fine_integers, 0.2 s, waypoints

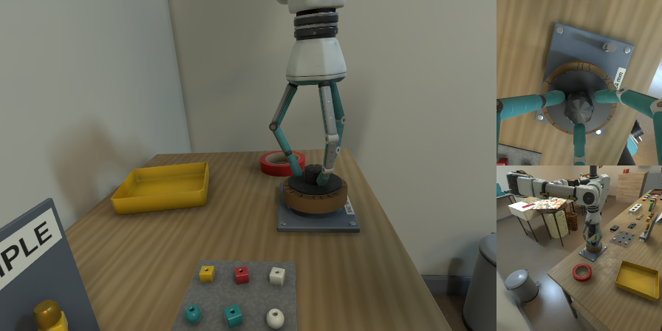R 446 -119 72, 0 0 -100, -91 -42 0, 42, tips 0 -27 200, 24 14 200, -23 14 199. Base. Camera 184 258 270, 70 -62 -37, -68 -73 -8
44587,-11921,7155,26467,-16913,-76,4155,0,-2715,19954,2350,1358,19957,-2344,1386,19918,0,0,0

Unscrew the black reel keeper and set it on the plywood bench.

44572,-11933,7146,13592,-28327,-91,4244,0,-2777,19950,2386,1332,19947,-2424,1427,20007,-7,-2,0
